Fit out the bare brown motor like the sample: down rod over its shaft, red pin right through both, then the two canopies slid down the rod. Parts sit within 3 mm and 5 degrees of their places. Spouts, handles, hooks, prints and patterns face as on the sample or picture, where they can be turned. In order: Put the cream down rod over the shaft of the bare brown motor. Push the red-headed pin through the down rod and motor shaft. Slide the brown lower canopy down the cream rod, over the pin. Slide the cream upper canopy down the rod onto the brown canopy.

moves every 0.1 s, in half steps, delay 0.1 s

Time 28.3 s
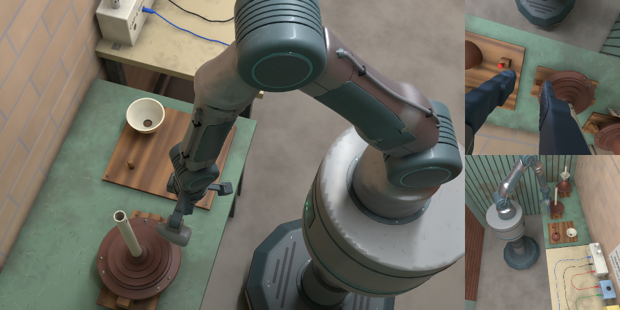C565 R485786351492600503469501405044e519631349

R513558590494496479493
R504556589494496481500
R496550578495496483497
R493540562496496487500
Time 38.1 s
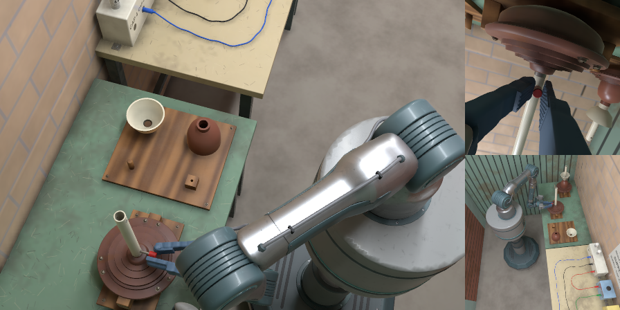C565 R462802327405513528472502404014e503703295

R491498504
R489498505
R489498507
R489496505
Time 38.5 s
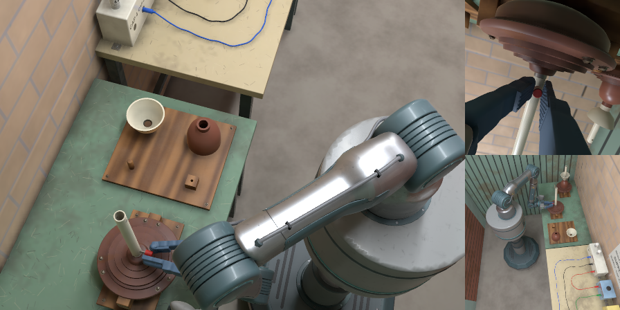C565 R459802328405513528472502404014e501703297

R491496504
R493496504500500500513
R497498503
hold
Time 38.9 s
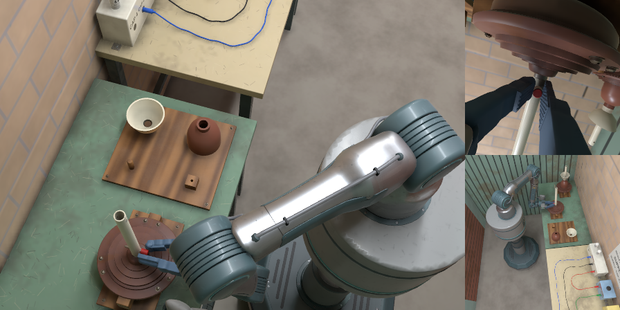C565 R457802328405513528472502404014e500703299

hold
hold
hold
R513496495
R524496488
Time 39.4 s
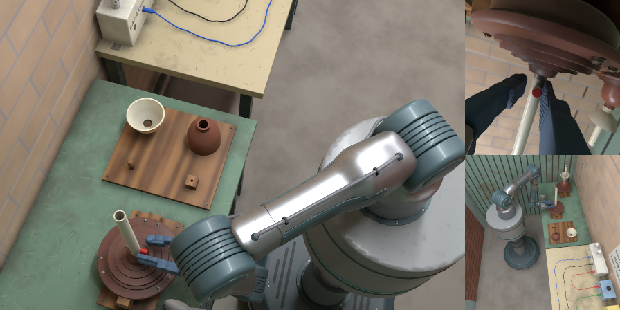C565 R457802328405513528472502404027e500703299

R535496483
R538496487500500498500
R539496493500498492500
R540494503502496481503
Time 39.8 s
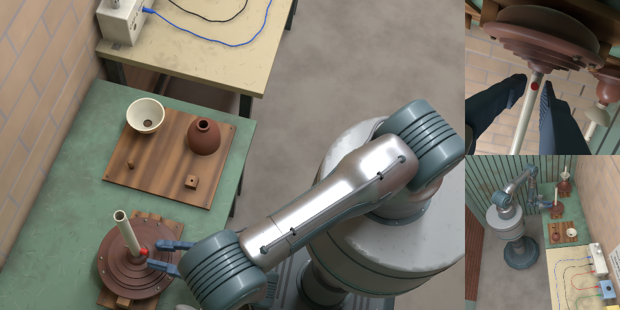C565 R463802325405514528472502404027e504703293

R540492525502500471500
R539492553502506466507
R534492582497514464500
R530492600494520464504
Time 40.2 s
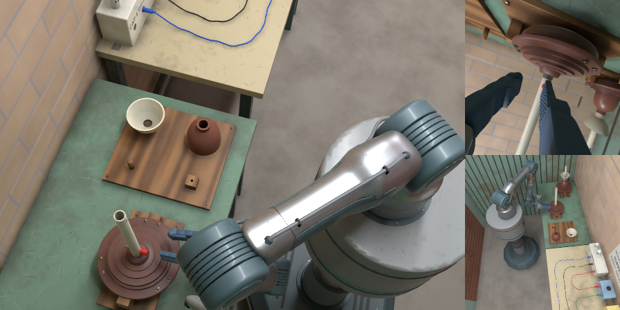C565 R471801332410533529472508404034e504693294

R528490608491524467500
R528490611489526469504
R529488613486528472500
R530488614485530473505
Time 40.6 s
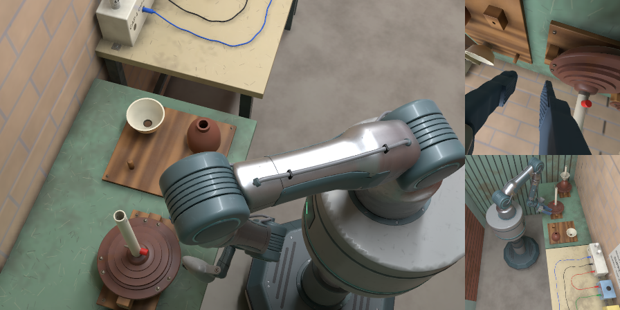C565 R476800353426554540459510409042e497678314

R530488616484530476500
R531488617483530479504
R531486618482530482500
R530486618482530485504
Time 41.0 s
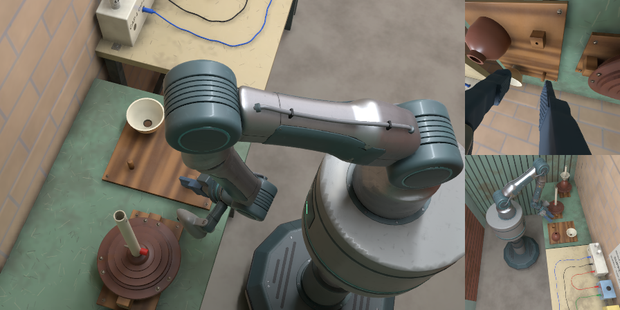C565 R482798376444569545442507419051e496663342

R530486615482528488500
R528486607483526490500
R524488590486520493500
R519490573490516495503
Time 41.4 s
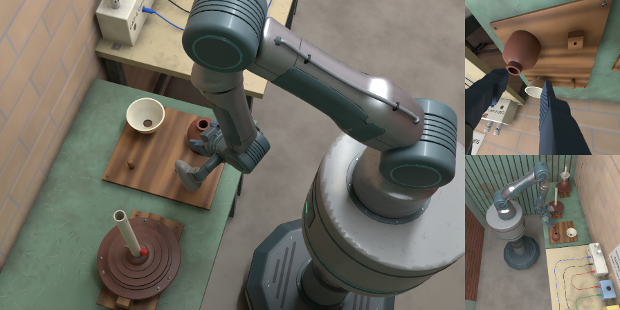C565 R488796399459579545428502430055e504652369

R513492549493510496500
R508494529496506499500
R505496512499504499500
hold
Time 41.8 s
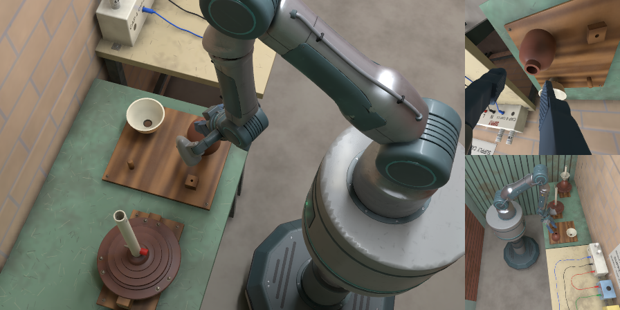C565 R490795408463582543424500435058e510647380

hold
hold
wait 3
R501498496
hold
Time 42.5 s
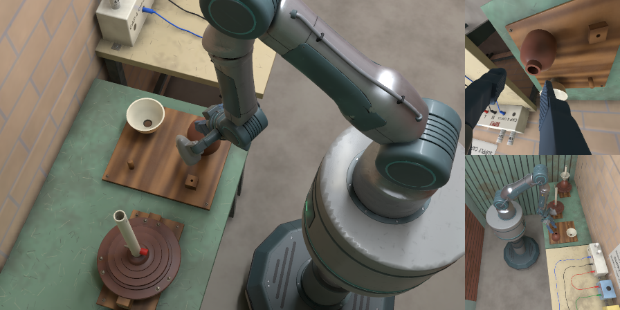C565 R490795408464582544424501435058e511647380

hold
hold
R499506504
R494518510500498500494
R489534519
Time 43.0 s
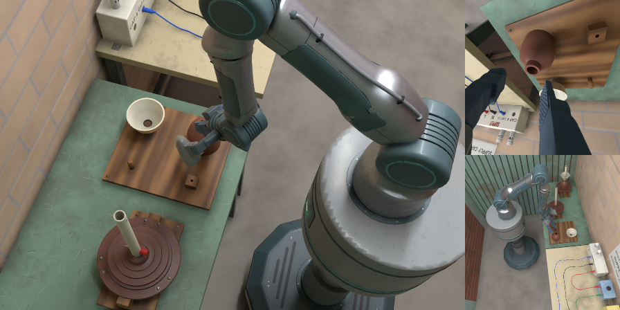C565 R490795408464582544424501435058e510648380

R483544525502498501491
R485546527
R487542523500500500494
R495528517
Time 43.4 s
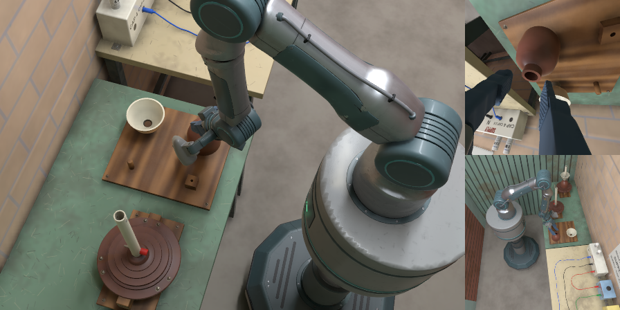C565 R487804413463582544424501434049e507656386

R502516513
hold
R503500500
hold
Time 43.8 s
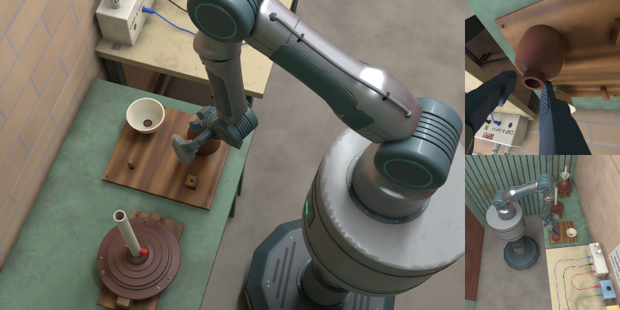C565 R486808416463582544424501435043e506661389

hold
R501498498502500501460
R501498498502500501460
R501498498500500500460
R503502503499500499460
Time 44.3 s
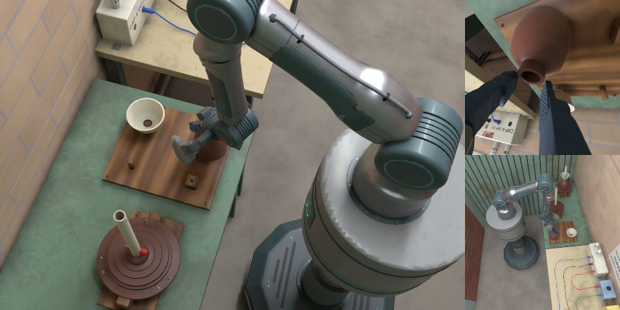C565 R486808415463582544424501435033e505661389

hold
hold
R503488497
R503476497
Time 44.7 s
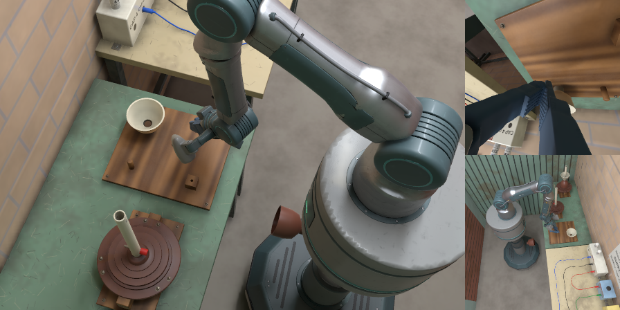C565 R486808416463582544425501434000e506661389

R500452497504498498500
R500424497512498495500
R497400492518496492500
R495388482521494490500
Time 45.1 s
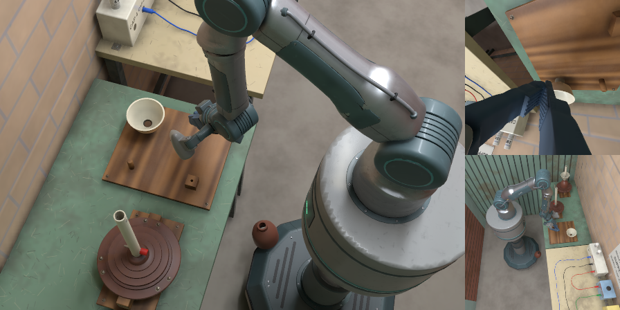C565 R486797416464581547425506434000e509653386

R490384470520492489500
R486386461520492490500
R481392448516490492500
R474400439512488493500
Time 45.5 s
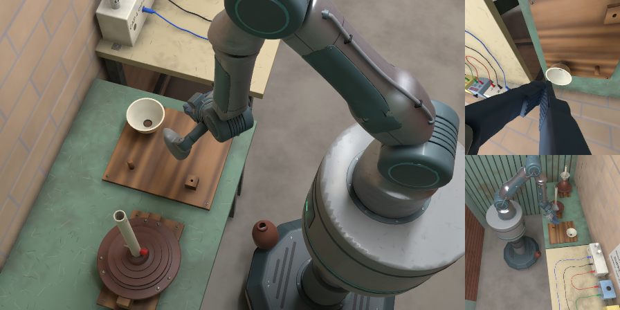C565 R484775409467576556430520431000e519634371

R471408430508488494500
R471414424505488497500
R469416419502486499500
R466418418498486501500
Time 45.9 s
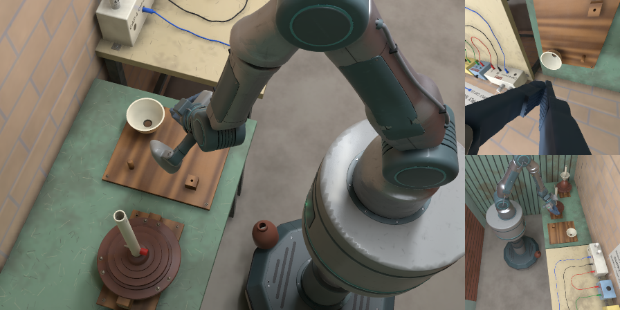C565 R479759397465575556437525427000e532621356

R467418418495488503500
R467418418493488503500
R466418419489488505500
R467420418486486504500
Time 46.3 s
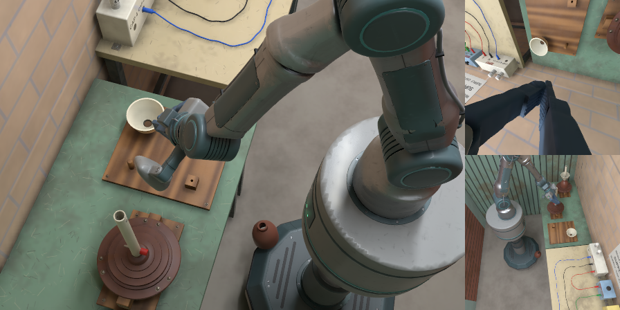C565 R471740377458576550444522420000e547612348

R465420417485486507500
R467420416484486507500
R466428414483484506500
R464440411482482504500
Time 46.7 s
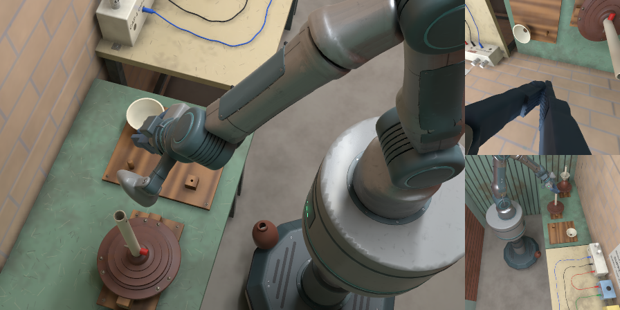C565 R463725360450578538451511413000e560608346

R467460416483484501500
R472478425485486500500
R480492443490488498500
R486498462493490499500
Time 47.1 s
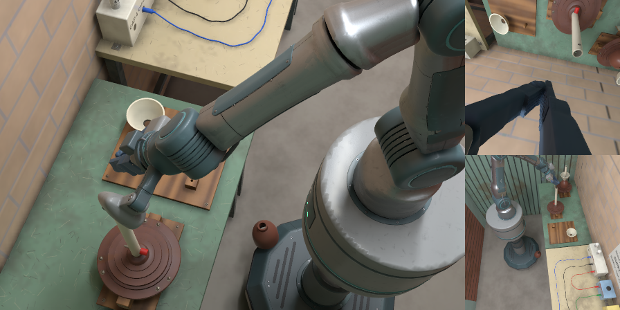C565 R456717344446581524461501408000e564607344

R494498481
R500498494
hold
hold
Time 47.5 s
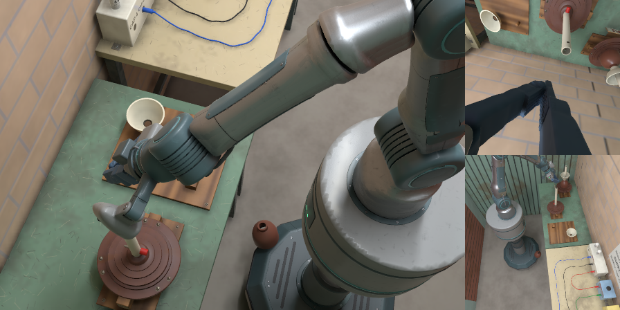C565 R455717340446582520464499407000e563607344

hold
hold
hold
R504498505
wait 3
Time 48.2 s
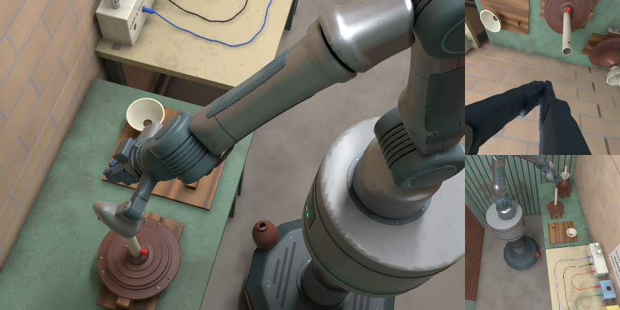C565 R455718340446582520464499407000e563607344

R507498512501500502500
R510498526504500505500
R516500552506500510500
R520504574505498513500
R528508596502498512500
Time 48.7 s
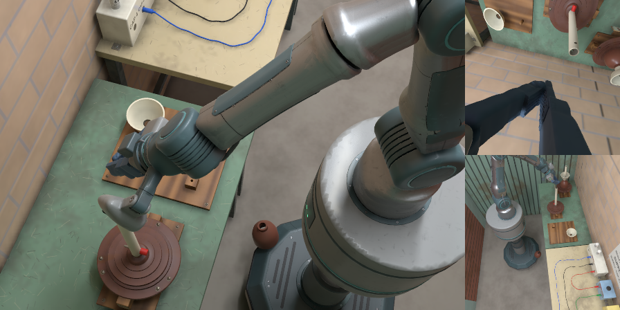C565 R456718345443579522464500407000e565607345

R532510610498500507500
R542514612496502501500
R548516610495502498500
R556520605494502496500
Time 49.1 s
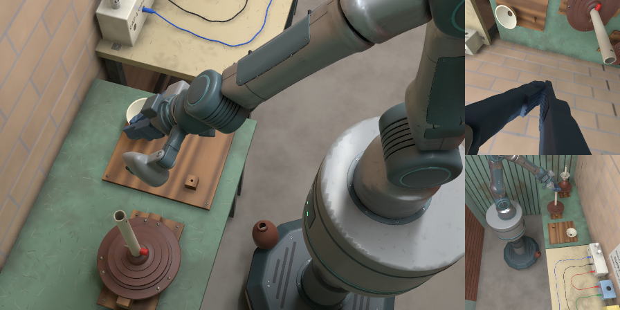C565 R462721366439576521465498406000e570605350

R562524600491502495500
R570528595491504493500
R575530590491504493512
R584534581488504492500
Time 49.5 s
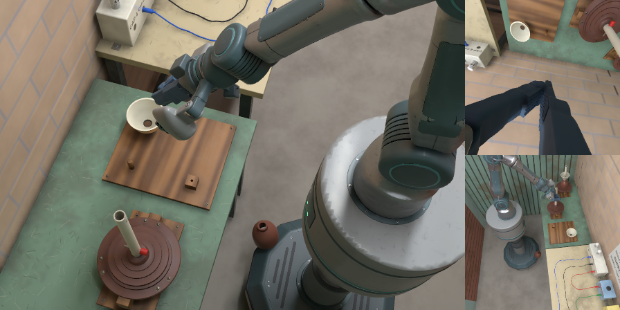C565 R472724384441579517464493407000e573605355

R591536573486504493521
R597540562484506490500
R600542555481506485508
R598542543481504476500
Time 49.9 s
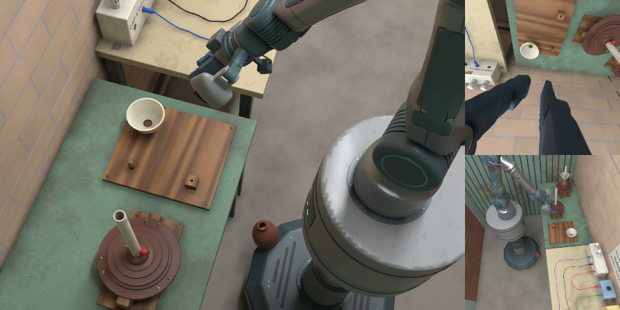C565 R491732401446583509461485409021e575605359

R595540534482502469506
R586534524488498463500
R575530519493496460503
R563524515501494461500
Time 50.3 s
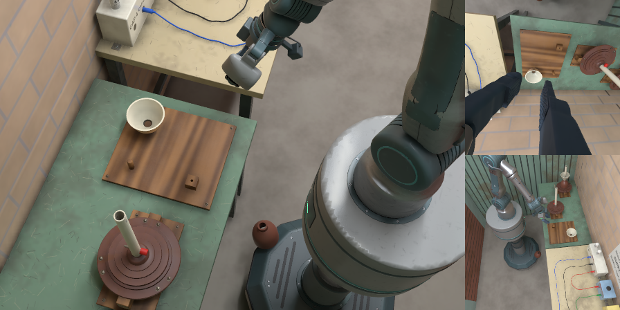C565 R510740408462592498458481412035e574606366

R552520513505494463500
R539512509508494469500
R529508508509494473500
R518504505507496481500
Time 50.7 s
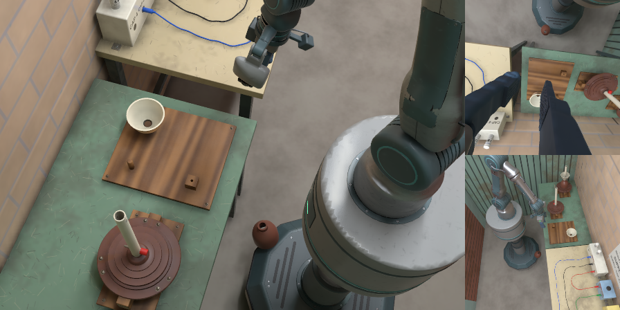C565 R521745411486599498458492410038e571607369

R512502501504498489503
hold
hold
hold
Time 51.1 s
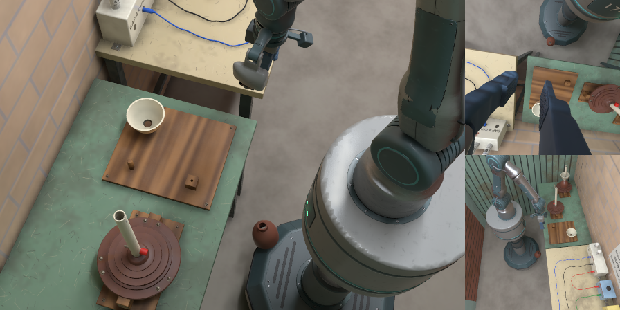C565 R524745412495600501459499409041e569607369

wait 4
R502498495
R501498493
hold
hold
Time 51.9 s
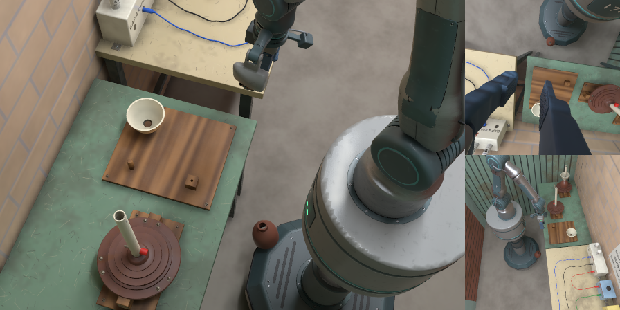C565 R524746412495600501459499409041e569607369

hold
R506502499499504498500
R514510502497508497500
R527520507490518498500
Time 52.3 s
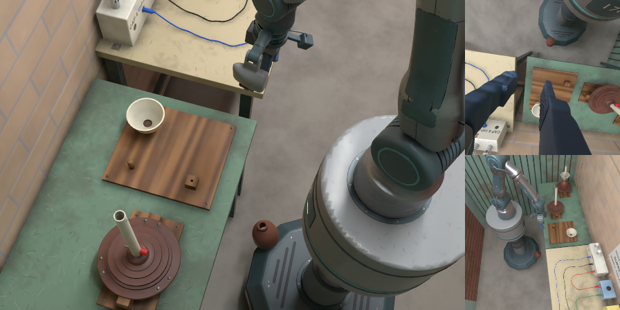C565 R525746412496600501458499409041e569607369

R537528513488526497500
R544534515484534495500
R547538516483536494500
R547540516482538495500
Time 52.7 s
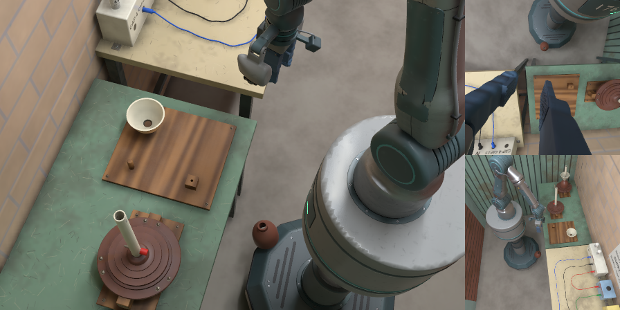C565 R532752414498600491441491420041e567610376

R548538516485538497500
R547538514486538496500
R547538515484538496500
R545538515484538497500
